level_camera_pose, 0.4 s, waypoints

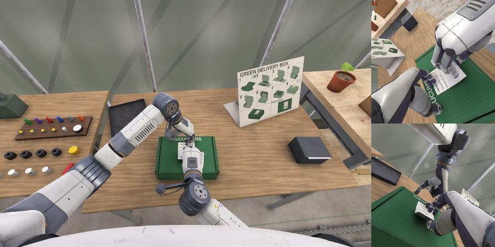R 9 604 294, -1 86 51, 1 -51 86, 16, tips 15 30 124, 24 61 125, 6 61 125, -10 40 61, -22 39 56. L -25 614 373, -29 96 -1, -95 -29 -4, 55, tips 15 -11 125, 24 -81 125, 6 -82 125, -10 -40 66, -22 -39 60. Base. Head 0 53. Camera 1524, 0 79 61, 100 0 0
R502651323499586551501449586016t500500500i500500500m500500500r500500500l500500500 L494653343471596499405471496055t500500500i500500500m500500500r500500500l500500500 B500500500 E500500

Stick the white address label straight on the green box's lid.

R502651322499586550501450586017t500499500i501500500m500501500r500500504l500499504 L493655343470595499405470496062i501486500
